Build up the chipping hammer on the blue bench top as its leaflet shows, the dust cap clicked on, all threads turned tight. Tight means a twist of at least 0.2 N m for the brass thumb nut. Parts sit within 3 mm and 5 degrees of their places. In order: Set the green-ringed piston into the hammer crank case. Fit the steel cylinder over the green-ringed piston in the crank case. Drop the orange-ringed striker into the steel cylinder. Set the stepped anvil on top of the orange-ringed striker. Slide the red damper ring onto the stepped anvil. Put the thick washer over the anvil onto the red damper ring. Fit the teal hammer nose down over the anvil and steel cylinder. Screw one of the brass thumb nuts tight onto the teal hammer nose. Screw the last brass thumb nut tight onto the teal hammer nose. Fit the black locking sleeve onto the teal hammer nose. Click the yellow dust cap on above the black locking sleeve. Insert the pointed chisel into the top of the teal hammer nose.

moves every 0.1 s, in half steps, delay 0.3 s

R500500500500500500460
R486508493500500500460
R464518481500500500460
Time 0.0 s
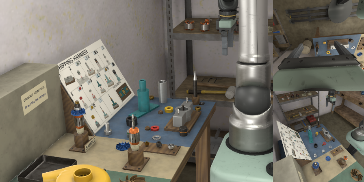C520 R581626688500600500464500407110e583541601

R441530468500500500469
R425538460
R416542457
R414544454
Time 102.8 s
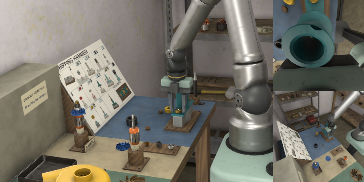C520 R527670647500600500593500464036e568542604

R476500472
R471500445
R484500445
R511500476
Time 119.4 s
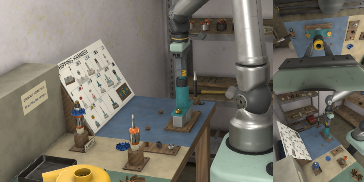C520 R532639661500600500464500407035e574539592

R500514500
hold
hold
R500506500
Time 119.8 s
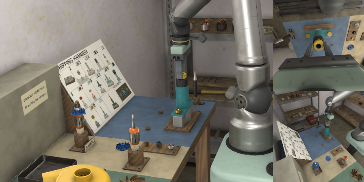C520 R532641661500600501464500407035e573539593

R500498500
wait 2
R500496500498502499513
hold
R500498500500500500500
hold
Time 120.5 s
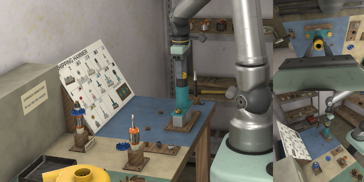C520 R532641661500600500464500407035e574540593

hold
hold
R501476503
R503454510
R515454535
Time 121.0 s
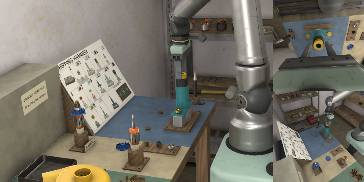C520 R532641661500600500464500407048e574540593

R526470564
R530496581
R534520584
R534532584
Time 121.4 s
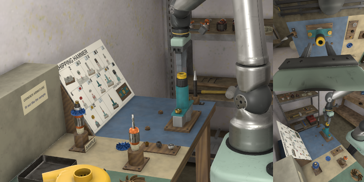C520 R535632667500600500464500407048e574540594

R532536584
R532538582
R531538579
R526532569
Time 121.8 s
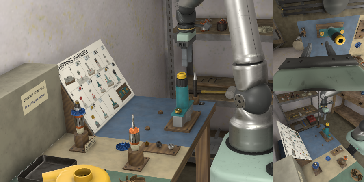C520 R542637685500600499464499407048e568544609

R522526557
R517518540
R510512525
R504506512
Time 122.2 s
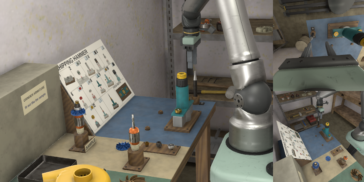C520 R548644702500600499464499407048e564549622

hold
hold
hold
R501522498500500500484
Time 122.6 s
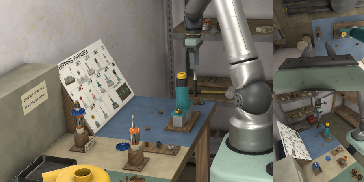C520 R550647707500600500464500407048e564551625

R503546499
R502558501
R500558500
R500558500
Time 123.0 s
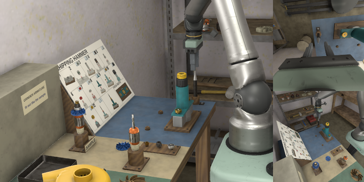C520 R550650706500600500464500407032e564551626

R500554500
R500540500
R500524500
R500512500
